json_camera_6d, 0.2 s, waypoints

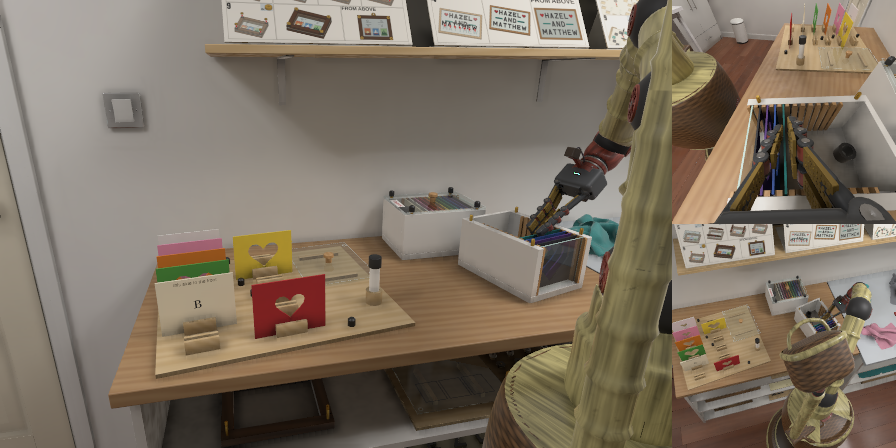R 474 9 1030, -67 73 -10, -45 -30 84, 12. Base. Camera 487, 0 -95 -32
{"arm": {"position": [0.474, 0.009, 1.030], "rotation": [-0.586, -0.613, -0.530, -0.448, -0.300, 0.842], "gripper": 0.012}, "base": [0.000, 0.000, 0.000]}

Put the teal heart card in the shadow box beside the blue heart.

{"arm": {"position": [0.473, 0.003, 1.028], "rotation": [-0.587, -0.612, -0.530, -0.448, -0.300, 0.842], "gripper": 0.012}, "base": [0.000, 0.000, 0.000]}
